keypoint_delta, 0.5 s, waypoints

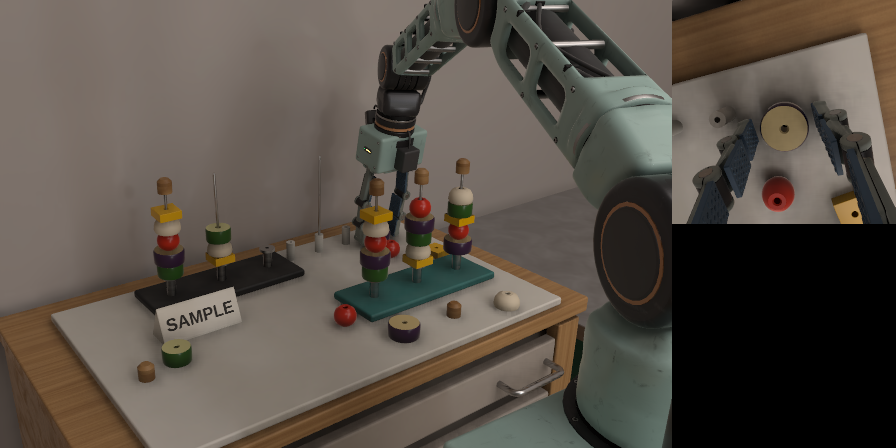R 72 478 1172, -11 98 15, 81 0 59, 55. Base. Camera 517, 0 37 93, 100 0 0

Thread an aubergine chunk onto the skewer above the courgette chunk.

R501502499515499512485499490 B500500500
